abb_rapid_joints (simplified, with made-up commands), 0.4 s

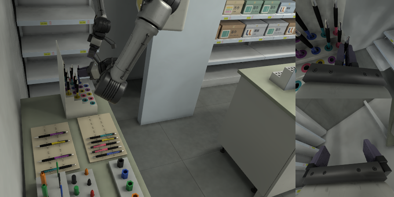R joints 64 48 -125 128 20 -71 114, 303 -221 143, 31 -4 -95, 14 99 0, 94. L joints 30 23 -102 106 -46 -83 -80, 350 8 142, 93 -16 -34, -17 -98 0, 8. Torso joints 566. Base. Camera 249 1186 871, -17 -79 -59, -98 12 12
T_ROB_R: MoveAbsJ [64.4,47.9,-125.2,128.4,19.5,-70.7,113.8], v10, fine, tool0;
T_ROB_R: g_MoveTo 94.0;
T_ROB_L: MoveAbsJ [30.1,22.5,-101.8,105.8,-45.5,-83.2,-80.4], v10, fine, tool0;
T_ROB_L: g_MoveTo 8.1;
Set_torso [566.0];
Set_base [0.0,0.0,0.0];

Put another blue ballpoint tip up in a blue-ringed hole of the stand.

T_ROB_L: MoveAbsJ [29.3,22.0,-102.0,103.0,-46.3,-81.9,-78.6], v40, fine, tool0;
T_ROB_L: g_MoveTo 0.1;
